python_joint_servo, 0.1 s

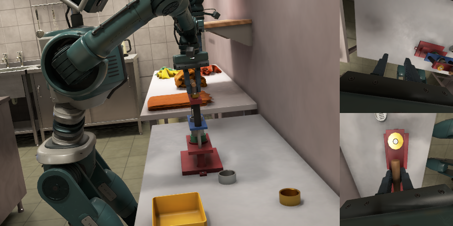R joints 122 13 -112 104 -62 71 -21, 384 -5 263, 0 -1 -100, -98 -20 0, 23. L joints 133 55 -116 100 -65 96 -139, 435 292 366, 0 0 -100, 0 -100 0, 42. Torso joints 393. Base. Camera 320 -1334 496, -2 97 -22, 99 -1 -11
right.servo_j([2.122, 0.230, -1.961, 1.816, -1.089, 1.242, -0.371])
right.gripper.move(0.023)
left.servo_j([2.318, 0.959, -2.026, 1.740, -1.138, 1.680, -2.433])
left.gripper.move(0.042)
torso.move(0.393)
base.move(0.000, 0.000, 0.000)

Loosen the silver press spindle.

right.servo_j([2.058, 0.250, -1.888, 1.816, -1.144, 1.303, -0.810])
right.gripper.move(0.002)
left.servo_j([2.320, 0.960, -2.025, 1.741, -1.138, 1.681, -2.433])
